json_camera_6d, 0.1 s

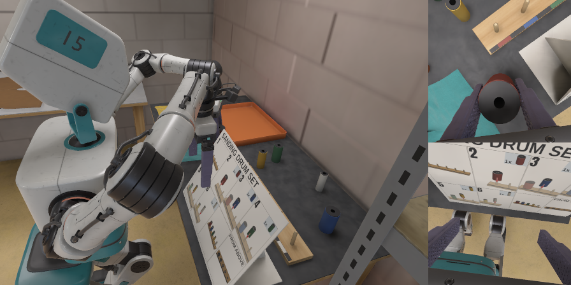R -42 64 720, -5 83 55, 30 54 -79, 128. L 17 -20 1011, 11 85 52, -16 53 -83, 51. Base. Camera 714, 5 -83 -55
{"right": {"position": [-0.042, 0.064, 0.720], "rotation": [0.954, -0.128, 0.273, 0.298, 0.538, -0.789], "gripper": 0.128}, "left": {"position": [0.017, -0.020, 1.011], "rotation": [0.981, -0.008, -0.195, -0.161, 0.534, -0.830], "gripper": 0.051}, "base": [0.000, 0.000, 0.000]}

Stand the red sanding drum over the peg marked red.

{"right": {"position": [-0.042, 0.065, 0.720], "rotation": [0.954, -0.127, 0.273, 0.297, 0.539, -0.788], "gripper": 0.128}, "left": {"position": [0.067, -0.016, 1.006], "rotation": [0.985, -0.040, -0.168, -0.119, 0.545, -0.830], "gripper": 0.045}, "base": [0.000, 0.000, 0.000]}
